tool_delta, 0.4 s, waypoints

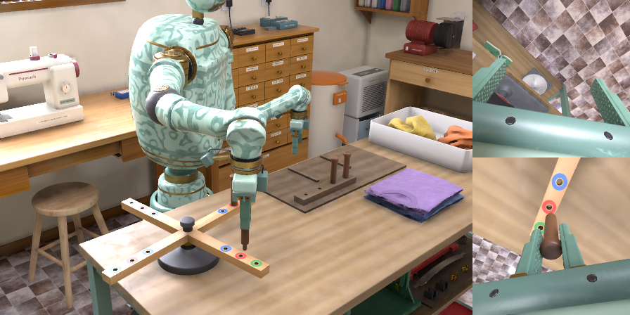R 17 581 1007, -1 100 0, 9 0 100, 22. L 244 817 2018, 0 100 0, 26 0 97, 110. Base. Camera 1552, 0 40 92, 100 0 0

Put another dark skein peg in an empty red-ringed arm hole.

R507500506499498500478 L500500500 B500500500
